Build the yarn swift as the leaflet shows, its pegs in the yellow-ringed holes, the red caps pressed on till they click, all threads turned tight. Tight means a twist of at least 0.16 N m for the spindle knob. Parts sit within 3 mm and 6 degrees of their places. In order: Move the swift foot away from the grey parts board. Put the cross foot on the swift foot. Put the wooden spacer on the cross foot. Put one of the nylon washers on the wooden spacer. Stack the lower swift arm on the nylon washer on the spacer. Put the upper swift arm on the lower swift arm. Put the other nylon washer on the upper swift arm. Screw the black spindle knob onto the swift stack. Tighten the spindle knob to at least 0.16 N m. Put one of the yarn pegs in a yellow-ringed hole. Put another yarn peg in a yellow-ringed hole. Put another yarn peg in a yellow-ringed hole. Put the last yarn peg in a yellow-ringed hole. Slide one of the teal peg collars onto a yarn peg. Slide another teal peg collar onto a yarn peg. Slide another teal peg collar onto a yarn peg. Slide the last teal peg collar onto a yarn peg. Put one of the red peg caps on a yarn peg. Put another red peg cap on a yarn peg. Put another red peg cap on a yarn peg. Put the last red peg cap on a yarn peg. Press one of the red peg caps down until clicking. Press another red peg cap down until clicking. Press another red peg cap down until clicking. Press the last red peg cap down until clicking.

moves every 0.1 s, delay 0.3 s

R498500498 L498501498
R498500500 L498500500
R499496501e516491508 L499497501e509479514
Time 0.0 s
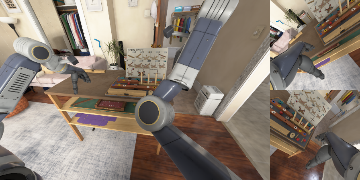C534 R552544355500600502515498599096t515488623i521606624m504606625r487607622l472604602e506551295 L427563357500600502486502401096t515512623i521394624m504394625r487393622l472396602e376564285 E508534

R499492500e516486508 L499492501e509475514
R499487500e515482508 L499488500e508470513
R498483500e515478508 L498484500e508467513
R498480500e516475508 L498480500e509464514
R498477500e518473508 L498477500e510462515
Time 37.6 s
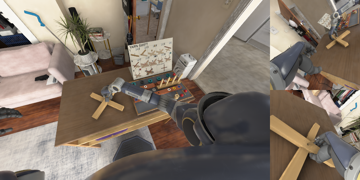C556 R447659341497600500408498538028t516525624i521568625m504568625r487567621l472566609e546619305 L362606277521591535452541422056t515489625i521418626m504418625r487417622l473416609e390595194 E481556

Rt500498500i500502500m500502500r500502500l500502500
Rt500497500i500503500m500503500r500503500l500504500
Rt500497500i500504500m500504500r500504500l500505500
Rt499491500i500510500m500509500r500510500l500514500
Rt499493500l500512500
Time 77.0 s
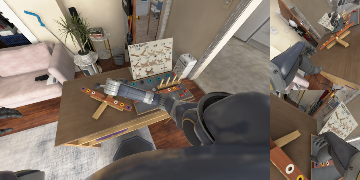C556 R477636343508600503509496600043t515518624i521576625m504576625r487577622l472578609e547619306 L361606278521591535452541422056t515489625i521418626m504418625r487417622l473416609e390595194 E481556

R561509505499489501500e482522420
R562511504499488501500e474512439
R560512504499489501500
R556512504499490501500
R546514503499491500500
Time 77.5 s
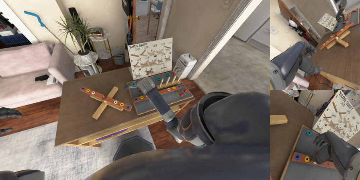C556 R512640346502600501486499599044t515518624i521576625m504576625r487577622l472578609e557633268 L361606278521591535452541422056t515489625i521418626m504418625r487417622l473416609e390595194 E481556

R529517502500494500500
R513516500500497500500
R504509499
hold
hold
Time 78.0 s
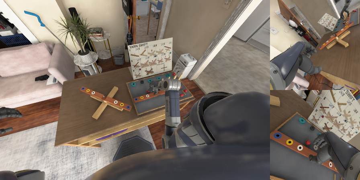C556 R537647348500600500469500595044t515518624i521576625m504576625r487577622l472578609e547634256 L361606278521591535452541422056t515489625i521418626m504418625r487417622l473416609e390595194 E481556

hold
hold
hold
hold
R502502499
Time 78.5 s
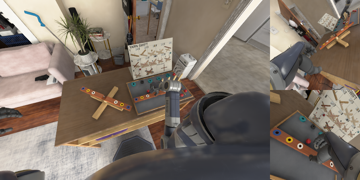C556 R538649348500600499469500595044t515518624i521576625m504576625r487577622l472578609e546634256 L361606278521591535452541422056t515489625i521418626m504418625r487417622l473416609e390595194 E481556

hold
hold
R501509499503500501500
R501517498506500502500
R501521498505500502500
R501522498t500504500i500496500m500496500r500496500l500496500
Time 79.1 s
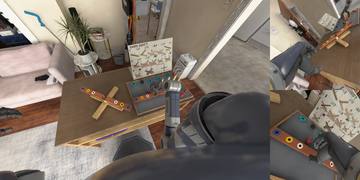C556 R539649348500600499469501595044t515518624i521576625m504576625r487577622l472578609e546634255 L361606278521591535452541422056t515489625i521418626m504418625r487417622l473416609e390595194 E481556

R501519499501500500500t500505500i500495500m500495500r500495500l500495500
R502514500i500495500m500495500r500495500l500495500
R502508500t500504500i500495500m500495500r500495500l500495500
Ri500495500m500495500r500495500l500495500
Rt500499500i500495500m500495500r500495500l500495500
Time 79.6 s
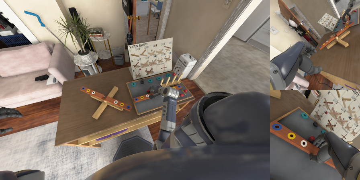C556 R538660348498600506469494595036t515521624i521572625m504572625r487573622l472574609e536632249 L361606278521591535452541422056t515489625i521418626m504418625r487417622l473416609e390595194 E481556

Rt500510498i500495499m500498499r500498500l500496500
Rt502523494i500491497m500496498r501497499
Rt503533489i499487495m500494497r501496499
Rt503530490i499486496
Rt503530490i499483495m500491497l500498500
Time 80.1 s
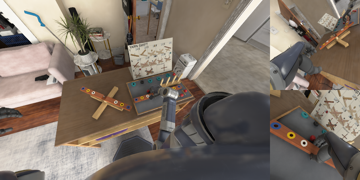C556 R539661348498600506469494595030t515522624i521567625m504568625r487568622l472567609e535632248 L361606278521591535452541422056t515489625i521418626m504418625r487417622l473416609e390595194 E481556

R501500499
R501495499r500495498
R501487499m501491497
R501477499
R502467500
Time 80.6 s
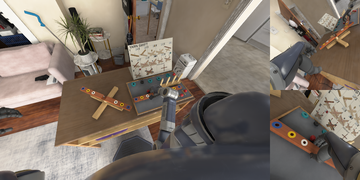C556 R538660347498600506468494595028t516525624i521568625m503568625r488568622l472565609e535632248 L361606278521591535452541422056t515489625i521418626m504418625r487417622l473416609e390595194 E481556

R502455500
R500446499
R496443498500499500500t500530489r500497500e559498545
R489444496500497500500e563490555
R477452492500494499500
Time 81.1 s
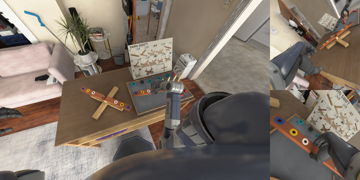C556 R538642348498600506469493595028t517525624i520568625m504568625r487567621l472564609e543634253 L361606278521591535452541422056t515489625i521418626m504418625r487417622l473416609e390595194 E481556

R462462488500491499500r501496499
R451479486500488499500
R444494485501487499500
R443505484501487499500e494491528
R444510483501486499500e491492525
